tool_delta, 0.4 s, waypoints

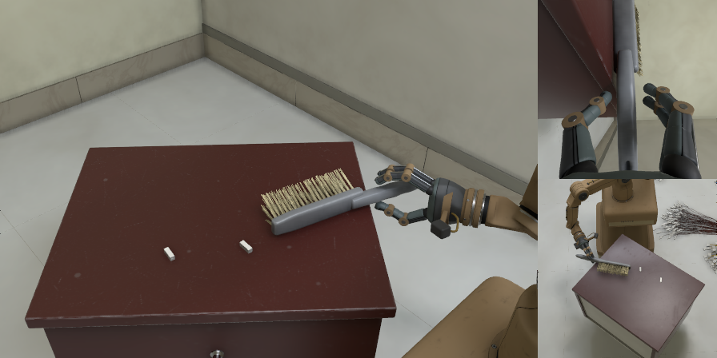R 185 590 713, -92 9 38, -5 -99 11, 40, tips 0 -27 122, 10 27 123, -10 27 123. Camera 609, 0 62 79, 100 1 0

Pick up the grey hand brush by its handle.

R505499503482464488499t500500500i500500500m500500500
